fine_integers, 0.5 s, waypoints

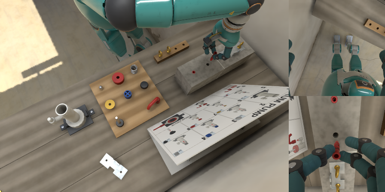R 570 -117 1011, -1 1 -100, -93 37 1, 9, tips 0 -11 144, 12 20 147, -12 9 145. L 424 117 1176, 0 0 -100, 0 -100 0, 126, tips 0 75 145, 12 -74 147, -12 -74 147. Camera 601 -567 1568, -23 28 -93, 80 60 -1
57002,-11735,101128,17631,-25985,-156,875,0,-1140,14449,1152,2015,14668,-1151,874,14485,42354,11716,117644,31414,-4,2,12610,0,7514,14544,1152,-7408,14653,-1151,-7408,14653

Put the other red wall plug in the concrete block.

56904,-12297,98284,17641,-26002,414,514,0,-897,14387,1152,2006,14673,-1152,563,14392,42370,11738,117619,31412,3,-8,12610,0,7514,14544,1151,-7408,14653,-1151,-7409,14653
